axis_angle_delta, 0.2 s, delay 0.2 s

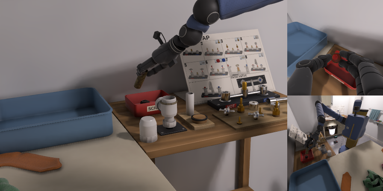R 988 -45 180, 81 13 -58, 16 -99 1, 20, tips 0 -21 176, 15 22 178, -15 22 177. Base. Camera -66 778 513, 75 -58 -31, -62 -78 -5

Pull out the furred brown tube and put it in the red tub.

position: 4.1 -0.9 -4.2; rotation: 0.20 -0.96 -0.18 7.7; gripper: 0.6; thumb: 0.0 0.9 -0.3; index: 0.0 -0.7 -0.2; middle: 0.0 -0.6 -0.2
base: 0.0 0.0 0.0
